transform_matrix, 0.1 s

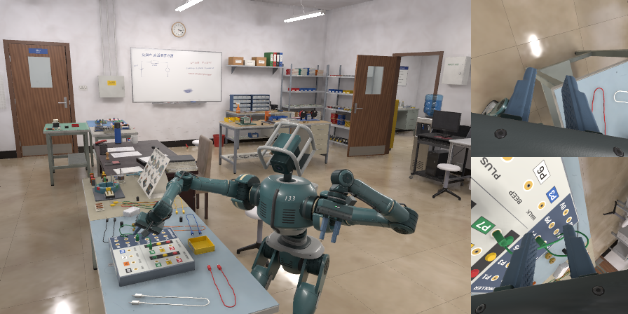R 536 -445 157, 0 -69 -72, 66 -54 52, 30. L 389 330 315, 44 0 -90, 50 -83 25, 30. Base. Camera 1472 674 846, -81 -54 -23, -56 83 2
right matrix: 0.749 0.662 -0.002 0.536 0.478 -0.543 -0.690 -0.445 -0.458 0.516 -0.724 0.157; gripper: 0.030
left matrix: 0.748 0.497 0.440 0.389 0.555 -0.832 -0.004 0.330 0.364 0.247 -0.898 0.315; gripper: 0.030
base: 0.000 0.000 0.000

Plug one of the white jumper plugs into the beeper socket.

right matrix: 0.880 0.471 0.059 0.559 0.370 -0.602 -0.708 -0.419 -0.298 0.645 -0.704 0.157
